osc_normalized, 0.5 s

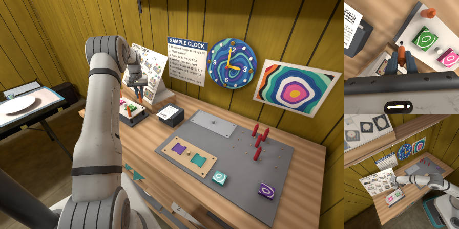R 447 564 154, 0 0 -100, -81 59 0, 16. Camera 114 -206 660, 46 63 -63, 79 -61 -4

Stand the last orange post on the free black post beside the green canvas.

[-0.005, -0.004, -0.170, 0.011, 0.005, -0.014, 1.00]
